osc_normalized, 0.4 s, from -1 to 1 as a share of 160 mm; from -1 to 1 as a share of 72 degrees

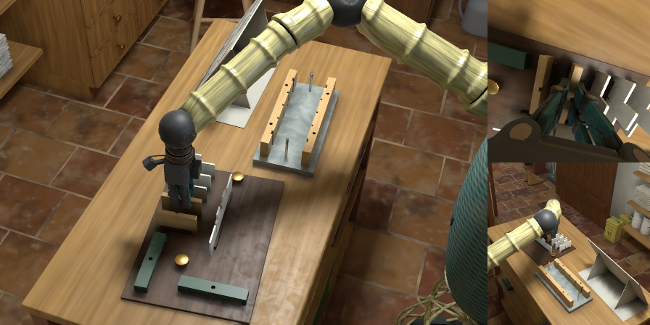R 831 85 66, 1 0 -100, 9 -100 0, 11. Camera 345 1178 1415, 20 -67 -72, -95 -31 2

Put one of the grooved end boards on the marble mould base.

[-0.034, -0.047, 0.516, 0.000, 0.000, 0.000, 1.00]
